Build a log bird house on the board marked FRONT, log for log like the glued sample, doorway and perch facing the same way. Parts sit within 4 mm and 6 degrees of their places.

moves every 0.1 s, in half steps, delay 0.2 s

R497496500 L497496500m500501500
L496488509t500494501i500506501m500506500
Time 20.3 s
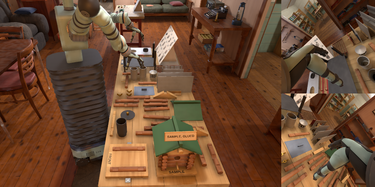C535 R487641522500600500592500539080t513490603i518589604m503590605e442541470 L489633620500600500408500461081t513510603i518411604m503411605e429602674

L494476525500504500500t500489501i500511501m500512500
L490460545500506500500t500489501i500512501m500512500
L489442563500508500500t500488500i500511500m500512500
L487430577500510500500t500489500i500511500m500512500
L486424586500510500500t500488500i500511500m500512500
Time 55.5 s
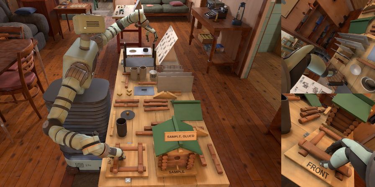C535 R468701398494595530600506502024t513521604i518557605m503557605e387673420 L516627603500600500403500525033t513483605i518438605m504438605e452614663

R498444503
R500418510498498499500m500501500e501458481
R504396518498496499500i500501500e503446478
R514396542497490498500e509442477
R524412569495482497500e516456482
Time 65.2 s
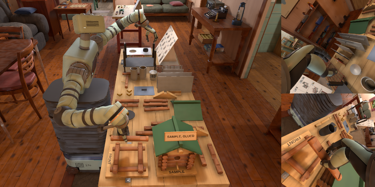C535 R481668396523595478497523597020t513523604i518556605m504556605e413644409 L516627603500600500403500525033t513483605i518438605m504438605e452614663

R491586479t502514496i500492498m500494498
R493564493
R496538499
R496514502
Rt500509498i499494499m500496499
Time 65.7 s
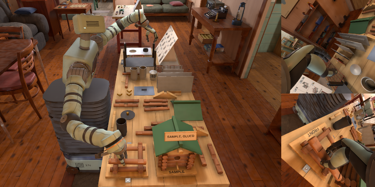C535 R479689384522595478497524597020t513523604i518556605m504556605e416657412 L516627603500600500403500525033t513483605i518438605m504438605e452614663

hold
hold
R499502502501500498500i500495498
R499508502502498497500t500509498
R498512503505496496500t500508499
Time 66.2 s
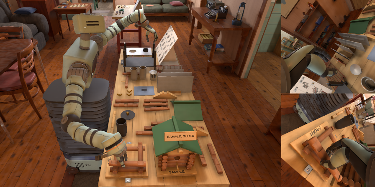C535 R479692384522595477497524597020t513523604i517556605m503556606e416658412 L516627603500600500403500525033t513483605i518438605m504438605e452614663

R498516503505496496500t500508498
R498516503504498498500t500510498i500495499
R498514503
R497510500
R497504500t500509498
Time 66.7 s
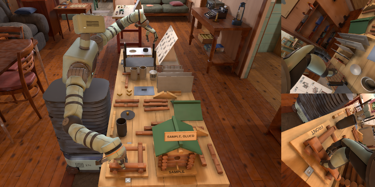C535 R479696384525595481495521598020t513522605i518555605m503555606e417661413 L516627603500600500403500525033t513483605i518438605m504438605e452614663

R498500503
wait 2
Rt501508498i500496499m500497499
R499498502t500503500i500499500m500499500
Rt500499500i500501500m500501500
Rt500499500i500502500m500502500
